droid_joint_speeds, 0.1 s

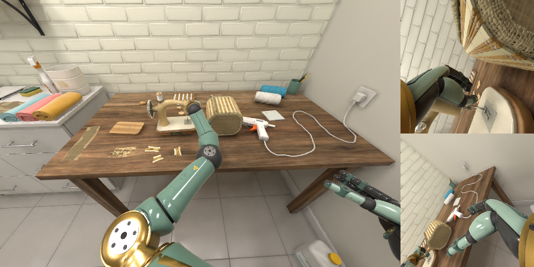R joints 142 61 69 135 67 39 -11, 396 -50 233, 32 94 -10, 86 -33 -39, 81, tips 13 -10 103, 18 89 104, 3 90 105. L joints 94 -4 -94 64 -70 34 132, 536 491 87, 14 53 -84, -82 -42 -39, 20, tips 13 -24 105, 18 -56 105, 4 -56 106. Torso joints 485. Camera 118 57 474, 55 51 -66, 67 -74 0

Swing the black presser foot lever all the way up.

[0.00, 0.00, 0.00, 0.00, 0.00, 0.00, 0.00, 0.00, 0.000, 0.000, 0.000, 0.000, 0.000, 0.000, 0.000, 0.000, 0.000, -0.07, 0.03, 0.04, -0.05, 0.05, -0.07, -0.01, 0.85, 0.001, -0.067, -0.017, 0.000, 0.032, -0.010, 0.000, 0.018, -0.007, 0.000]
